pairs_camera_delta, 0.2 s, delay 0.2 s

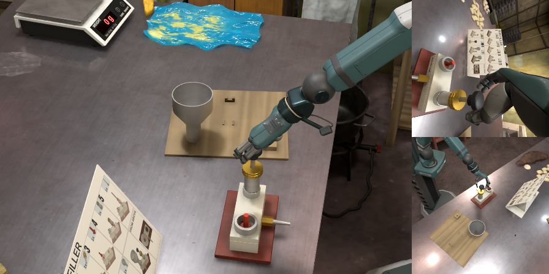R 117 34 1670, -26 42 87, -80 40 -44, 59, tips 15 10 124, 24 84 126, 6 84 125. Base. Camera 1334, -1 -76 -65

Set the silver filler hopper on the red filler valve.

position x=+0 y=-11 z=-9 grip=+1 thumb thumb_x=+0 thumb_y=+0 thumb_z=+0 index index_x=+0 index_y=+0 index_z=+0 middle middle_x=+0 middle_y=+0 middle_z=+0 | base forward=+0 left=+0 turn_left=+0.0
